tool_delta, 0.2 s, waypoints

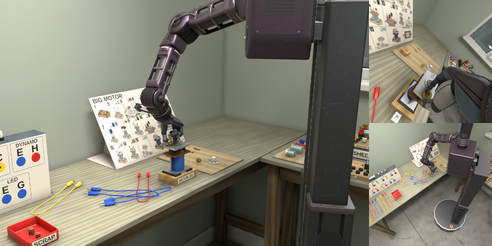R -49 449 1396, 0 100 0, 65 0 76, 13, tips 13 21 105, 12 57 105, 6 37 62, -9 34 55, -18 33 50. Base. Camera 599, 0 26 97, 100 0 0

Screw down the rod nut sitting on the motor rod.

R500500503500500450494t500504500i501495499m500500500r500500499l499499500 B500500500
